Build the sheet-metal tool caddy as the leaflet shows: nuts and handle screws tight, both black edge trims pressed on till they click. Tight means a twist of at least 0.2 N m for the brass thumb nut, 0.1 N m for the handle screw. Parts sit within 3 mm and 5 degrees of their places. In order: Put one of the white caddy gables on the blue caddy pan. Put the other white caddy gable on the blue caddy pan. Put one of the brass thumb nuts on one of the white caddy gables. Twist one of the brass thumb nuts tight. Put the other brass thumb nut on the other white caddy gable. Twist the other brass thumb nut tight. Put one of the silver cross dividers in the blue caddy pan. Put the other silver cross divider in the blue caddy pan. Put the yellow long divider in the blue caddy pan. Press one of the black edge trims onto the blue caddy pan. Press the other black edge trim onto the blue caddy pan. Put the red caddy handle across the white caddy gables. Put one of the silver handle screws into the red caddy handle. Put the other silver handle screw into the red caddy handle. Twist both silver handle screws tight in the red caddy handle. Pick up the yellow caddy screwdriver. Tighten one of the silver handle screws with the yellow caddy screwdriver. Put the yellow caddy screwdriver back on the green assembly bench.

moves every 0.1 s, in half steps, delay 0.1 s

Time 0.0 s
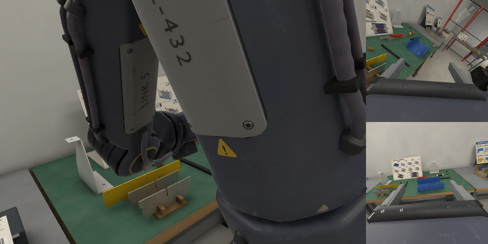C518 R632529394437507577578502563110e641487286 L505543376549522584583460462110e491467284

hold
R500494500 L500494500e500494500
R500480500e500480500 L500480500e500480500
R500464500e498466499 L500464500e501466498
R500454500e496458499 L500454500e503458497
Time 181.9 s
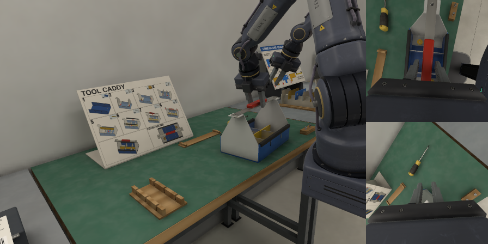C518 R591551529470587539595532503022e652452463 L562562483528591531574500433038e573456411

R545552479484508491500 L479434470499496504500
R561562475478510488500 L472426457495490509500
R572568470475512487500 L463424438491478516500
R582570466475514485500 L450430423488468522500e535480410
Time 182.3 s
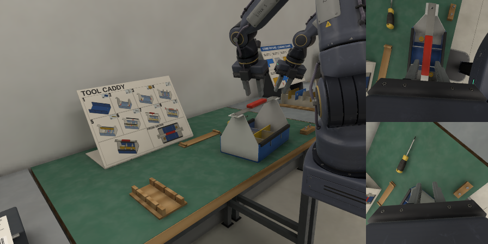C518 R602564524479594528597524492028e651453468 L556547475522593531578502437038e576451395

R582568466475516485500 L436450415489466524500e528488420
R579568467475514485500 L421470415491466525500
R574568470477514484500 L409488415491464525500
R563562473479512484500 L404502418493464525500
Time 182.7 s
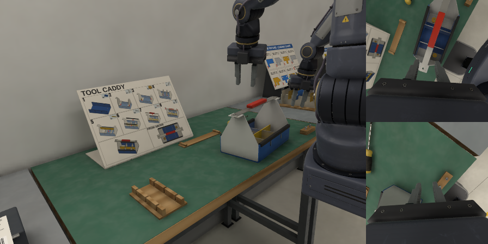C518 R619579517492599511597511478028e647456476 L541538458498596528590514458038e580449380

R547550479485510488500 L400512424497464528500
R533536486490506491500 L399518427499464529500
R517518492495504497500 L398520433501466527500
L393524436503466528500
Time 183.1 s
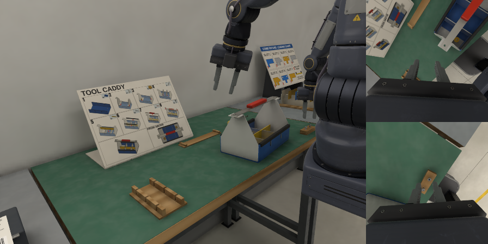C518 R628589513500600501596500471028e643460483 L519541442473594522593531482038e585449382

L393526442503470526500
L392526446504476522500
L395524451503488513500
L398522456
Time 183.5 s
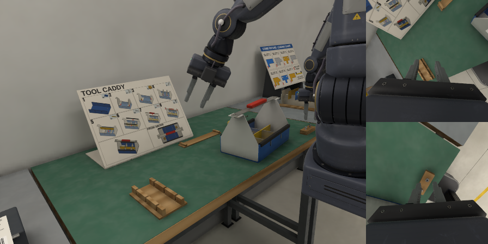C518 R628590513500600500596500470028e643460483 L495547431455587518589546502038e576450390

L401518461
L402512465
L424506475
L444504483
